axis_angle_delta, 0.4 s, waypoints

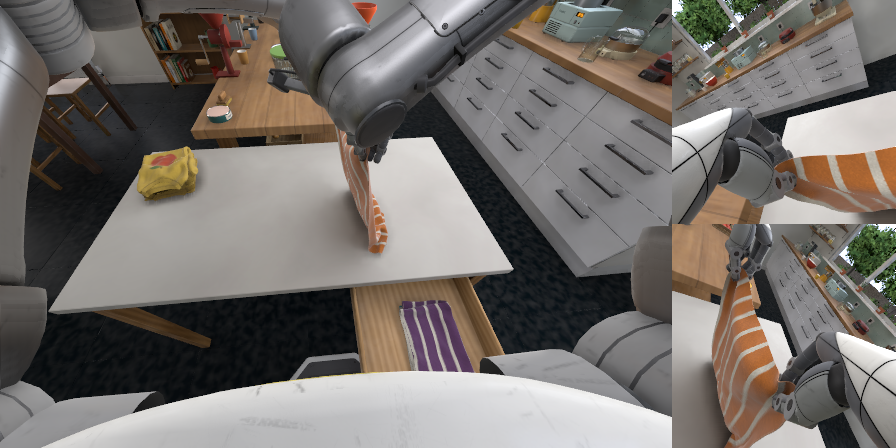R 496 -93 1144, 1 -9 -100, 79 -61 6, 0, tips 19 50 132, 25 60 136, 6 56 134, -11 53 132. L 753 -62 1143, 0 -10 -100, -52 85 -8, 0, tips 18 -47 132, 26 -58 135, 6 -56 135, -11 -52 132. Base. Camera 131 -7 1413, 60 -5 -80, -9 -100 0

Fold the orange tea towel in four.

right position: -0.4 3.7 -2.6; rotation: 0.66 0.15 0.74 2.5; thumb: 0.1 1.6 -0.8; index: -0.3 -1.4 -0.6; middle: 0.0 -0.5 -0.2
left position: -0.5 3.6 -2.5; rotation: -0.71 -0.18 0.68 2.3; gripper: 0.0; thumb: 0.1 -1.8 -0.8; index: -0.3 1.1 -0.5; middle: 0.0 0.5 -0.3; ring: 0.0 -0.1 0.0
base: 0.0 0.0 0.1
